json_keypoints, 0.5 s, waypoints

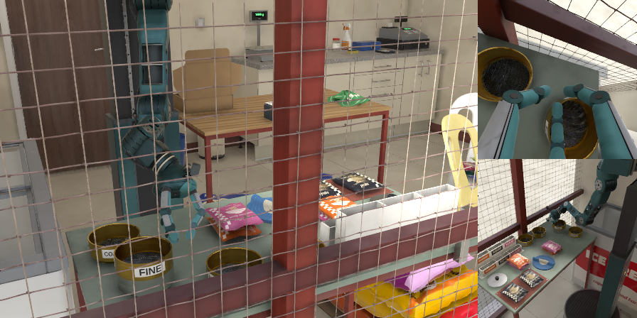R 601 -155 946, 61 -18 -77, -30 -95 -1, 26, tips 0 -21 152, 18 10 152, -19 11 152. Camera 1514 -489 1449, -84 44 -32, 47 88 -1
{"arm": {"points": [527.4, -132.4, 1038.7, 607.6, -132.8, 946.6, 593.8, -176.3, 946.1], "thumb": [0.0, -21.2, 152.4], "index": [18.0, 10.4, 152.1], "middle": [-18.6, 10.7, 152.2]}}

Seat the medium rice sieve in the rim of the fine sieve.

{"arm": {"points": [550.3, -85.1, 1000.3, 630.7, -85.8, 908.3, 616.9, -129.6, 908.0], "thumb": [0.0, -20.3, 152.0], "index": [18.3, 10.5, 151.9], "middle": [-18.6, 10.9, 152.1]}}
